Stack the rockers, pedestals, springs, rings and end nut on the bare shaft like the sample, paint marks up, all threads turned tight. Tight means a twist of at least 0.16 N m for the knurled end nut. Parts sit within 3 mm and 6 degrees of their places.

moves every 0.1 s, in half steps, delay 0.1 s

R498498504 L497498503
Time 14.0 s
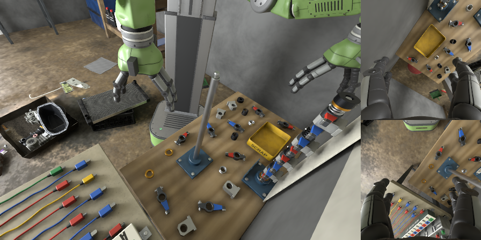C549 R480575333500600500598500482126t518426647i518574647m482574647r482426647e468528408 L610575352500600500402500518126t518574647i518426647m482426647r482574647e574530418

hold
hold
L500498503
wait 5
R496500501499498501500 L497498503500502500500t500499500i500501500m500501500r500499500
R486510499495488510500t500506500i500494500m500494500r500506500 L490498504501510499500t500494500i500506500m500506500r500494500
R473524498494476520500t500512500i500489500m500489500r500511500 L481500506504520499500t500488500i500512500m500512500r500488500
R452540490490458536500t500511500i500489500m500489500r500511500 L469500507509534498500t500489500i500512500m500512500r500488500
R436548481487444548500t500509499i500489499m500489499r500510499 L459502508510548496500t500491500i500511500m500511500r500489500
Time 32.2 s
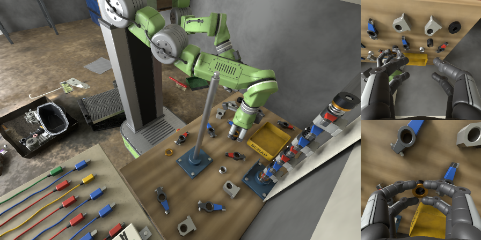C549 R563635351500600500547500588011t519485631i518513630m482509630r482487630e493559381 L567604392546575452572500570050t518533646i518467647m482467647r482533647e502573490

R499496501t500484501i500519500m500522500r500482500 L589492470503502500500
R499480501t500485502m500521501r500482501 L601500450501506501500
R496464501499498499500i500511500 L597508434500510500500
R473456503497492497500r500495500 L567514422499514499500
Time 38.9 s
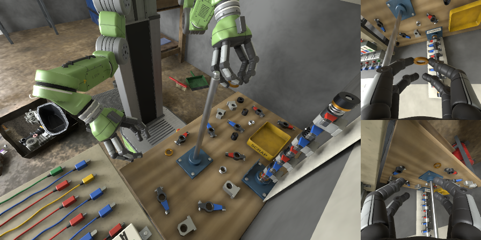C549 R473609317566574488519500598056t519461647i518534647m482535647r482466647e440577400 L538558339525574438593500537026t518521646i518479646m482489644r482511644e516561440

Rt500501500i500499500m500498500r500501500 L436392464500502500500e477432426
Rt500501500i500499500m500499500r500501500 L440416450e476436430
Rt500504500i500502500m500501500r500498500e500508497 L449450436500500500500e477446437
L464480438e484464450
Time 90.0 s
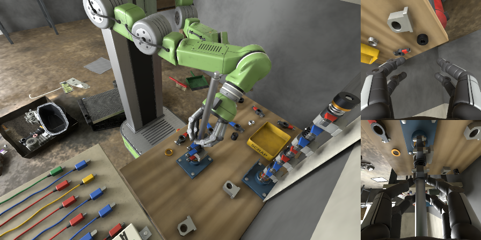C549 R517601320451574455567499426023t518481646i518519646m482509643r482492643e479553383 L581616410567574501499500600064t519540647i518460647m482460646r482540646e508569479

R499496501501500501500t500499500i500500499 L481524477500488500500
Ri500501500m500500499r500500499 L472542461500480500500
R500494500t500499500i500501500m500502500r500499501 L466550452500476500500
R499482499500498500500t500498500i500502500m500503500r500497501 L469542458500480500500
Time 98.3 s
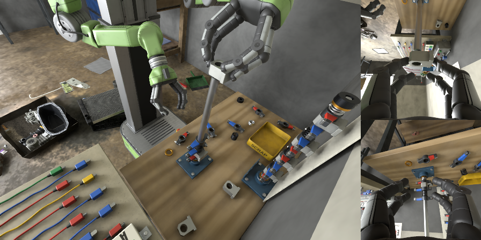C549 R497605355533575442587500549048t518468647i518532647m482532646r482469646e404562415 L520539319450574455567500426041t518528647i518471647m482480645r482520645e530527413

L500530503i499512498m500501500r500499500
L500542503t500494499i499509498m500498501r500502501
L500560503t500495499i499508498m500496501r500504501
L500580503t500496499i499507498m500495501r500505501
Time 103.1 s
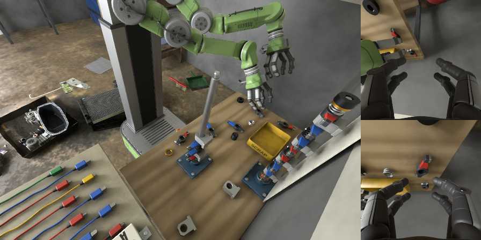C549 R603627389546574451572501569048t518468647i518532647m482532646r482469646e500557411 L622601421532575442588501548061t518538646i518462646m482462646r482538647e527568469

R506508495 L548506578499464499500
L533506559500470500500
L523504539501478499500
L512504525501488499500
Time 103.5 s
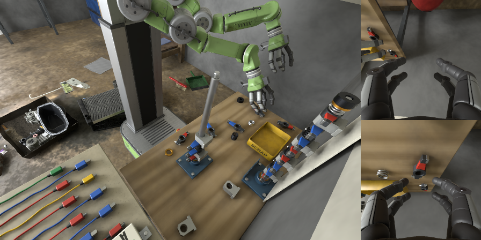C549 R604629389546574452572500569048t518468647i518532647m482532646r482469646e502556411 L630602433542575449576501564061t518538646i518462646m482462646r482538647e528569470

L504500510
hold
hold
hold
hold
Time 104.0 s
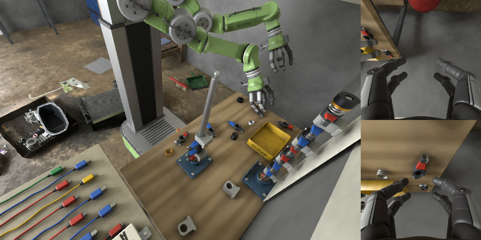C549 R604629389547574452572500569048t518468647i518532647m482532646r482469646e502556411 L632603435544574450574500567061t518538646i518462646m482462646r482538647e528569470

L496498498
R494496500 L494496497
hold
hold
hold
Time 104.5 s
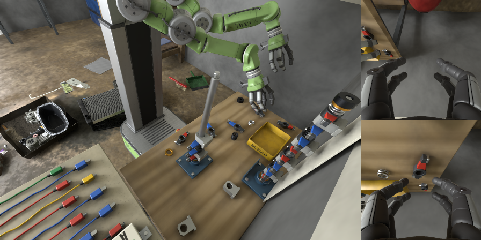C549 R603628389547574452572500569048t518468647i518532647m482532646r482469646e501556411 L631602435544574450574500567061t518538646i518462646m482462646r482538647e527569470

R496516498500502500500t500502500i500498500m500498500r500502500 Lt500498500i500502500m500502500r500498500
R496530498t500508500i500492500m500493500r500507500 Lt500495500i500505500m500505500r500495500
R497532497t500512500i500488500m500489500r500511500
R499522499t500512500i500488500m500489500r500511500 Lt500495500i500505500m500505500r500495500
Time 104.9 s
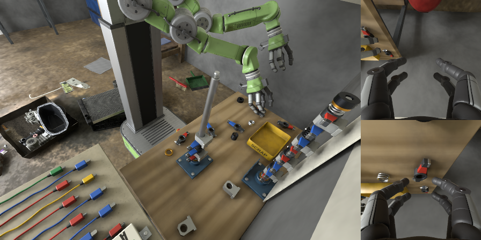C549 R603632388546574451573500569043t518470647i518530647m482530646r482471646e503555411 L631602435544574450574500567057t518537646i518463646m482463647r482537647e527569470

R497512500t500504499i500494499m500495499r500505499 Lt500492499i500512498m500512498r500488498
Rt500513495i500480492m500481493r500519493 Lt500499500i500502500m500502500r500498500
R494500500t500524489i500466483m500468484r500532484 Lr500501500
Rt500531484i500459476m500462478r500537478 Lt500503501
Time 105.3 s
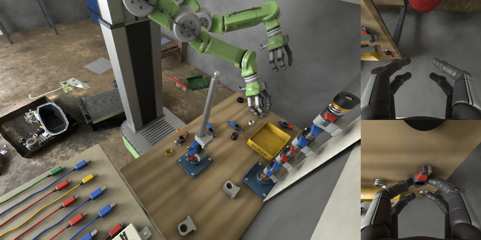C549 R603635388546574451573500569025t518479646i518520646m482518645r482483645e506554411 L631602435544574450574500567041t518529646i518472645m482472646r482528646e527569470

Rt500529485i500460477m500476486r500524486
R497494500t500528486i500461479m500479488r500521488
R494480497500498500500t500526489i500464482m500482491r500519491
R489458491500496500500t500524489i500466483m500483491r500517491
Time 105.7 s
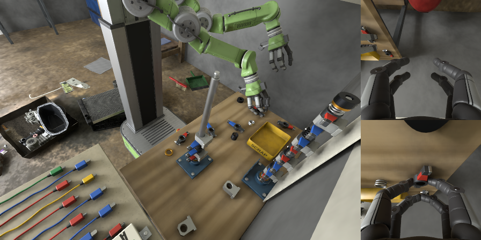C549 R603635388546574451572500569022t518481645i518519646m482505640r482495640e504555411 L631602435544574450574500567048t518532647i518469646m482469646r482531646e527569470

R473434479500490500500t501522491i500467485m500485493r500515493 L497498500501498499500
R457416466499484499500t501519492i500471487m500488494r500512494e410552474
R441402451499476499500t500517493i500473489m500490496r500509496e399554468
R432394441500472500500t500516494i500476490m500493497r500507497
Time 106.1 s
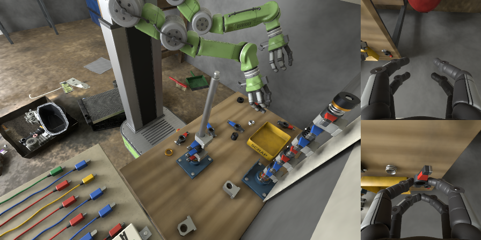C549 R599624385549574455567500574023t519481646i518520646m482506641r482495641e492563407 L631603435545575451574500567048t518532647i518469646m482469646r482532646e527569470

R425394433500470500500t500514495i500478492m500495498r500505498
R422398430497472500500t500513495i500480492m500496498r500504498
R422402430497472500500t500513496i500481494m500497499r500502499
R421402429500474500500t500512496i500483494m500498499r500501499
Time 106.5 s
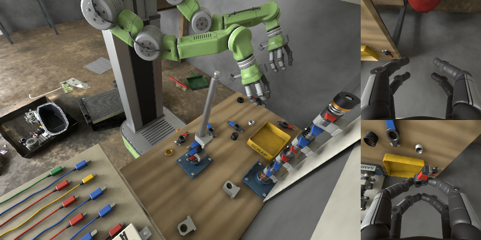C549 R582600370559574467549500587023t519481646i518520646m482507642r482494642e468569399 L631603435545575451574500567048t518532647i518469646m482469646r482532646e527569470

R421402429500476500500m500499500r500501500
R421400429499476501500t500510496i500485495m500501500r500499500
R421398429499478501500t500509497i500486496m500502501r500499501
R422396430500480500500i500487496m500502501r500498501
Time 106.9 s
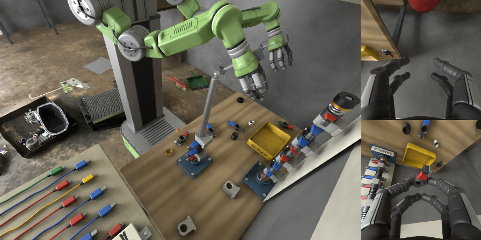C549 R568582358563574477534500594024t519480646i518520646m482507642r482493642e462567396 L631603435545575451574500567048t518532647i518469646m482469646r482532646e527569470

R426394432500480500500t500508497i500488496m500502501r500498501
R428390433499480501500
R426394435500482503500r500498500
R420396435501482501500i501488496r500499500
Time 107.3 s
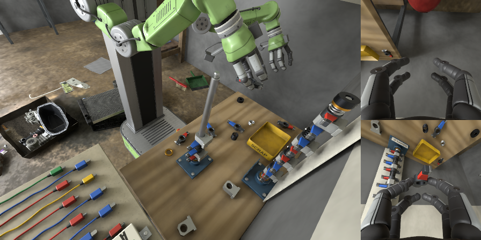C549 R553561344566574486520500598024t519480646i518520647m482509643r482491643e460559389 L631603435545575451574500567048t518532647i518469646m482469646r482532646e527569470

R412404431501482501500i501487496m500499500r500501500
R406414431500482500500t499510497i501485495m500498499r500503499e494450437
R409438437500486500500t499511496i501484494m500497498e491468440
R416460444499488501500i501485495m500498499e483474453 Le500502500
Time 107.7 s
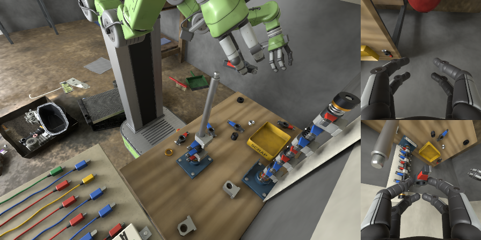C549 R536541331567574495507500600024t519480646i518520647m482509643r482491643e459548378 L631603435545575451574500567048t518532647i518469646m482469646r482532646e527569470

R435478459500492503500t500510497i501486495e484482468
R456488476501494501500i501486495m500501501r500499500
R479496489
R492498497500500500500t500509497i501487496
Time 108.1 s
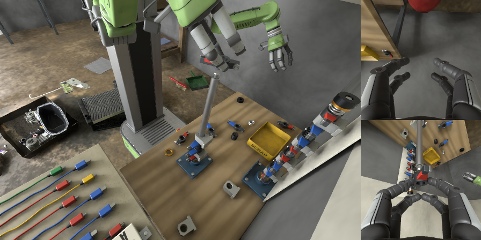C549 R522536322567574500500500600024t518480647i518520647m482508643r482492642e456544371 L631602435545575451574500567048t518532647i518469646m482469646r482532646e527569470

Rt500508497i501488496m500502500r500498501
Ri501489496r500498501
Rt500507498i501489497m500503501r500498501
Rt500508497i501488496m500501500
Rt500510496i501486495m500498499r500502499
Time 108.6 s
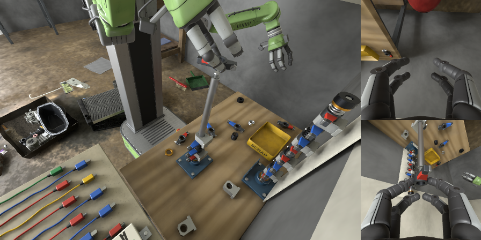C549 R522536322567574500500500600024t518480647i518520647m482510643r482490643e456544371 L631603435545575451574500567048t518532647i518469646m482469646r482532646e527569470

R500500503i501485495m500497499r500503499
Rt500511496i501484494m500496499r500504498 L500498503
Ri501483494m500496499r500504499
Ri501483494r500502499
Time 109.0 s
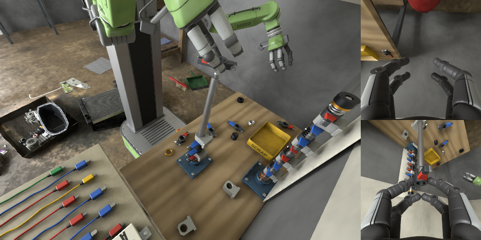C549 R522536322567574500500500600024t518480646i518520647m482507642r482493642e456544371 L631602435545575451574500567048t518532647i518469646m482469646r482532646e527569470

Rm500499500r500501500
R497504503t500509497i501485495m500501500r500499500
R497514503i501486495
R498522504i501487495m500502500r500498500
R497526503i501487496m500501501
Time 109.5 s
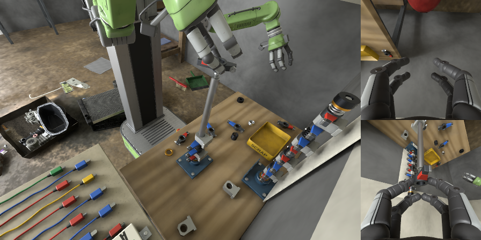C549 R522538322567574500500500600024t518480646i518520647m482508642r482492642e455546372 L631602435545575451574500567048t518532647i518469646m482469646r482532646e527569470

R497526503500492500500i501486495r500500501
R499526501500476500500t500511496i501483494m500497499r500503499
R497536500500462500500i501483494
R497554500500452500500i501484494m500498499r500502499
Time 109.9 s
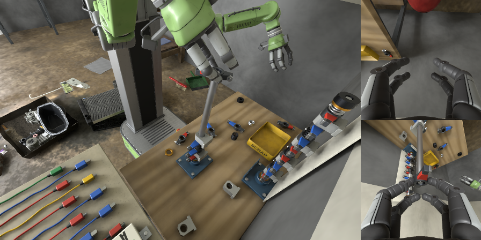C549 R522544322567574507489500599024t518480646i518520647m482508642r482493642e455547370 L631602435545575451574500567048t518532647i518469646m482469646r482532646e527569470

R497578500500446500500t500510497i501485495r500500501e504494480 Le500502500
R497602500500440500500i501486495m500501500r500499500
R496618501500440500500t500509497i501486495r500499500
R497630500500442500500t500508497i501487496m500502501r500498500
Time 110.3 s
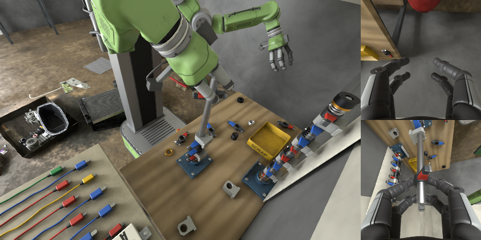C549 R522559323560574530456500590024t518480647i518520647m482507642r482492643e456547367 L631602435545575451574500567048t518532647i518469646m482469646r482532646e527569470

R497622500499444499500i501488496m500503501r500498501
R497606503497448500500i501488496m500502501
R497580503497460500500i501487495
R497554503499474501500t500509497i501486495m500498499r500502499
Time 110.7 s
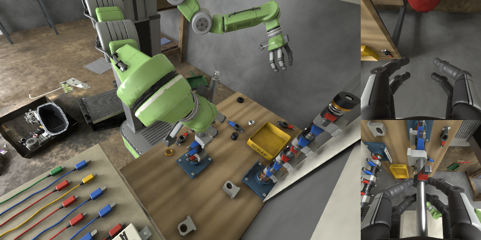C549 R521584324544573552424500564024t518480646i518520647m482510643r482491643e461550360 L631602435545575451574500567048t518532647i518469646m482469646r482532646e527569470

R496528501497486500500t500510497i501485495 L497498503
R497510500497496500500i501485495
Ri501485495
hold
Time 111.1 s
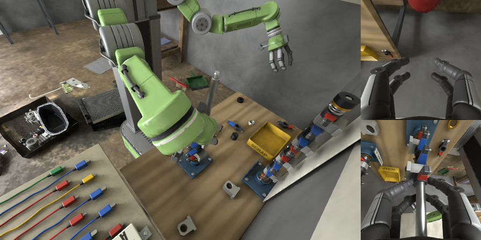C549 R521592324536574557416500554024t518480647i518520647m482508642r482492642e463551357 L631602435545575451574500567048t518532647i518469646m482469646r482532646e527569470

R499498501t500509497i501487496m500501501r500499501
Rt500505498i500493498 L498502489
Rt500501500i500499500m500500499r500500499 L495504472497498500500
R499496501t500499500i500501500m500500499r500500499 L492508447497494500500
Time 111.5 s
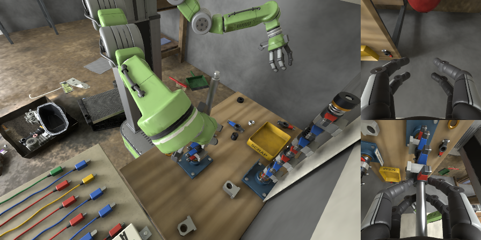C549 R521592324537574556416500554024t518480647i518520647m482509643r482492643e463551357 L631603434545575451574500567048t518532647i518469646m482469646r482532646e527569470

Rt500498500i500501500m500502500r500498500 L489514420500492500500
R499488501t500498500i500502500m500503501r500497501e501482499 L487520395500488500500e498506489
R499472501500502500500t500497500i500502500m500504501r500496501 L486526376500486500500
R489460494500512500500t500493499i500508499m500513502r500486502 L487530368499486499500
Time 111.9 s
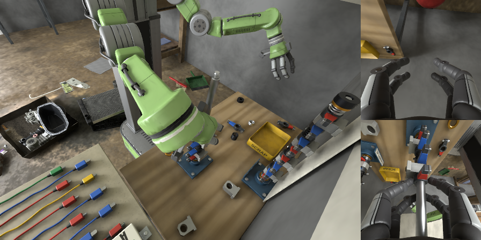C549 R521592324537574556416500554029t518478647i518522647m482510642r482490642e463550357 L630606419548575453570500572048t518532647i518469646m482469646r482532646e526570467

R475460482500528500500t500493500m500516503r500483503 L486536364499484499500
R463468463501544499500i500506500m500515503r500485503 L487538365499484499500
R455480449501560499500m500510502r500490502 L488542367499486499500
R457498433501570499500e455518522 L492548379499488499500e523498460
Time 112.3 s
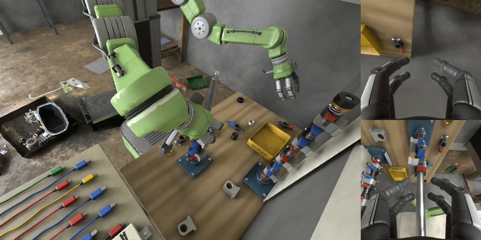C549 R518584320546574549427500569043t518471647i518529646m482525645r482475645e458548360 L628613391553574459561500579048t518532647i518469646m482469646r482532646e530571459

R469518425500572500500 L497554402500490500500e535492438
R482536419499572501500 L503554435500494500500
R493548419499572501500 L507546466
R502552419499572501500m500501501 L505530490
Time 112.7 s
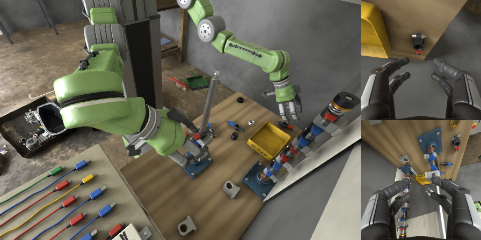C549 R512587303564574520470500595044t518470647i518530647m482529646r482470646e451555364 L627624370556574463556500583048t518532647i518469646m482468647r482532646e537569447

R506552421499572501500 L503514500
R509548424499574501500m500501500r500499500
R511546427499576501500
R515546431497576503500
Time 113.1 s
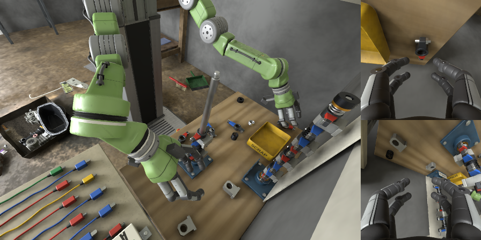C549 R513598285565575487521499598044t518470647i518530647m482530647r482470646e450562367 L628629368556574463556500583048t518532647i518469646m482468646r482532646e539569445

R518544434497578503500
R521542440497580500500
R522542444497582500500
R520544448499580501500
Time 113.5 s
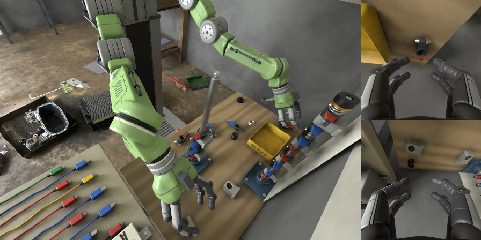C549 R515608270548576456569499573044t518470647i518530647m482531646r482469646e455565369 L628629368556574463556500583048t518532647i518469646m482468646r482532646e539569445

R523546451497580500500
R523550454497574500500
R520550460497562500500
R514546471497544500500
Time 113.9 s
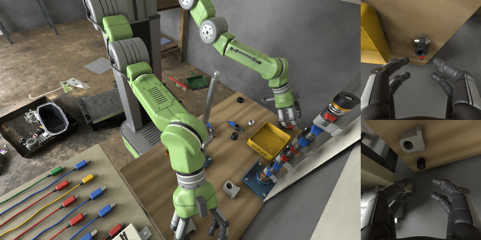C549 R518618258517575437597499526044t518470647i518530647m482531646r482469646e466562363 L628629368556574463556500583048t518532647i518469646m482469646r482532646e539569445

R508540485499526501500
R503526497499512501500
R500510503
hold
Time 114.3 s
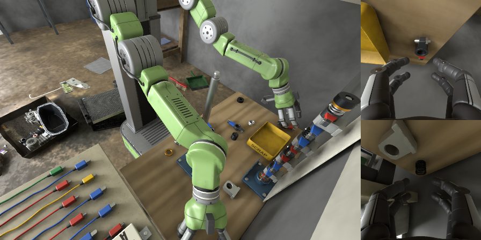C549 R520626253502574433600500504044t518470647i518530647m482531646r482469646e475557355 L628629368556574463556500583048t518532647i518469646m482469647r482532646e538569445

hold
hold
hold
hold
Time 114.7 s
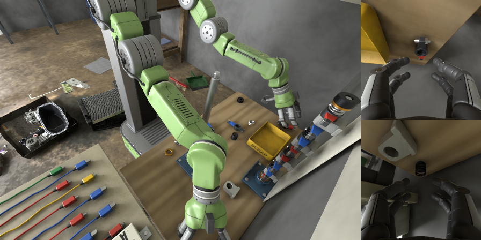C549 R520626253502574433600500504044t518470647i518530647m482531646r482469646e475557355 L628629368556574463556500583048t518532647i518469646m482468646r482532646e538569445

R500498503
hold
R500498503
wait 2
R497514503t500507499i500494499m500495500r500505500
R497528503t500512499i500488499m500489500r500511500
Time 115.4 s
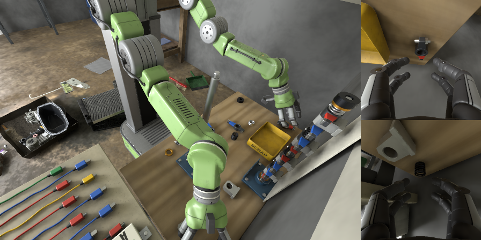C549 R520627253502574433600500504044t518470647i518530647m482531646r482469646e475557355 L628629368556574463556500583048t518532647i518469646m482468646r482532646e538569445

R497530503t500513500i500488500m500488500r500511500
R500522503t500505500i500490500m500489500r500511500
Rt500504500i500496500m500495500r500504500
R498502504t500501500i500499500m500499500
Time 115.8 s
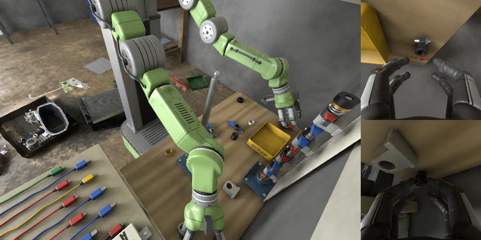C549 R520633253502574433600500504022t518481647i518519647m482518647r482482646e476556353 L628629368556574463556500583048t518532647i518469646m482469646r482532646e538569445

Rt500507498i500493498m500494498r500505498
Rt500512496i500485494m500487495r500513495
Rt501515493i500479491m500482492r500518492
Rt501514494m500487494r500513494
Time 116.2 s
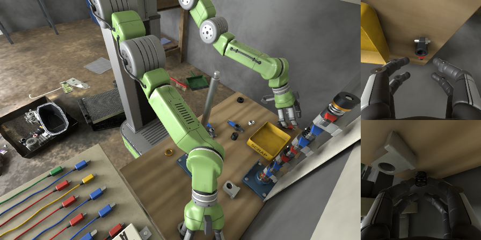C549 R520633253502574433600500504019t518483646i518519646m482507642r482493642e476556353 L628629368556574463556500583048t518532647i518469646m482469646r482532646e538569445

R499496501t500514494i500479492r500507497
R497480503500498500500t500514495
R495460507500494500500i500478492r500507498
R490434515500486497500
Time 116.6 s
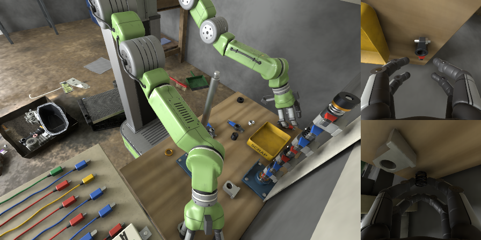C549 R520630254503575434600500506019t518483646i518518646m482506642r482494642e475558355 L628629368556574463556500583048t518532647i518469646m482468646r482532646e538569445

R485414525501480499500i500480492m500494498r500506498
R480394535500474500500t500513495i500482493m500496499r500504499
R479380542501468501500t500511496i500484494m500498499r500502499
R480378549503466500500t500510497i500486495m500499500r500499500
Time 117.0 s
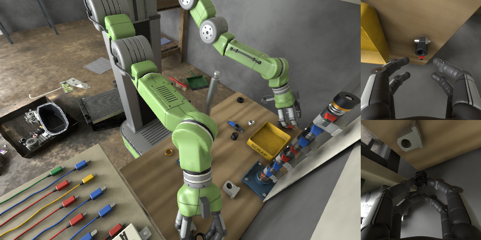C549 R517612259514575435598500520019t519483647i518518647m482506643r482494643e467561363 L628629368556574463556500583048t518532647i518469646m482468646r482532646e538569445

R484374550503468500500t500509497i500488496m500501500r500498500
R487378553501474501500t500508497i501489496m500502501r500498501
R491376558501478501500t500507497i501491497m500503501r500497501
R499380566i501491497
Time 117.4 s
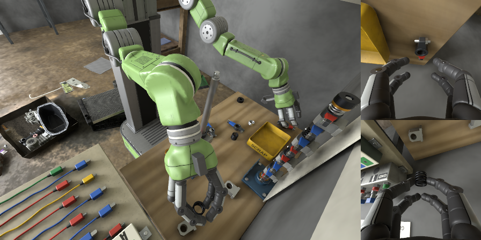C549 R514587270527576440591500540020t519483647i518519647m482508643r482492643e459559371 L628629368556574463556500583048t518532647i518469646m482469646r482532646e539569445

R509382571i501490497
R518386576503506500500t500510496i501487495m500497499r500503499
R525390580500514500500t500512496i501483494m500494498r500506498
R528390580500518500500t500513495i501482493m500493497r500507497
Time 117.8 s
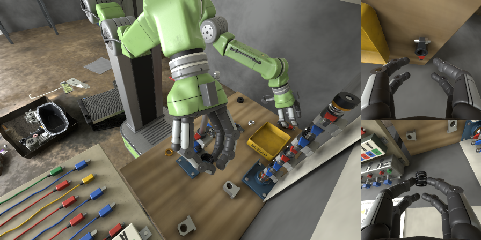C549 R517563285527576441591500541020t519483646i518519647m482508643r482491643e459553377 L628629369556574463556500583048t518532647i518469646m482468646r482532646e539569445

R524392582500516500500t500512496i501482494r500505498e531460513
R515396587t500510496i501484494m500498499r500502499e534476507 Le501496499
R505406594500504500500t500509497i501486495m500500501r500501500e529486511
R501430592499500499500t500508497i501488496m500501501r500499501e521494516 Le501498499
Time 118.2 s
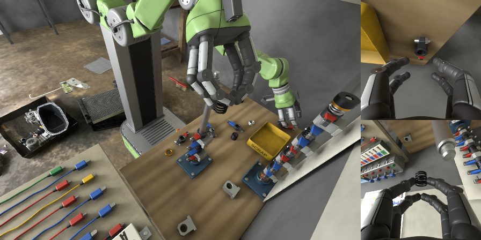C549 R521540305522575437594500533019t519483647i518519647m482506643r482493643e465546381 L628629368556574463556500583048t518532647i518469646m482469646r482532646e539569445

R500456585i501488497m500502501r500498501e515502522 L499498501e501496499
R500478565t500507498i501490497m500502501r500497501e508504520
R501490545t500506498i501491497m500503501r500497501
R502498523t500505498i502491497m500503501r500497501
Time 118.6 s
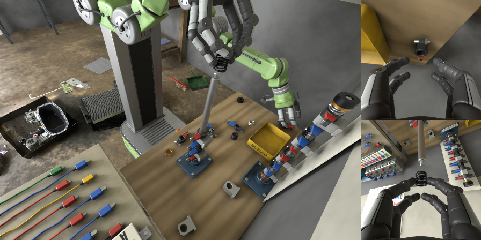C549 R521533319523574437594500534020t519483647i518519647m482509644r482490644e466547386 L628629369556574463556500583048t518532647i518469646m482469646r482532646e539569445

Ri502492497m500503501r500497501
Ri502493498m500503501
Rt500507498i502490497m500499500r500501500
R497498503t500509497i502487495m500496498r500504498 L499498501
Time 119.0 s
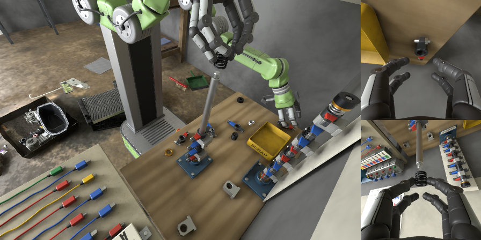C549 R521534320523574437594500534020t519483647i518519647m482511645r482488645e466547386 L629629369556574463556500583048t518532647i518469646m482469646r482532646e539569445

Rt500510497i502485495m500494498r500506498
R496504501i502486495m500496498r500504498
R494514500t500509497i502487496m500499500r500501500
R493524501t500507498i502489497m500502501r500498501
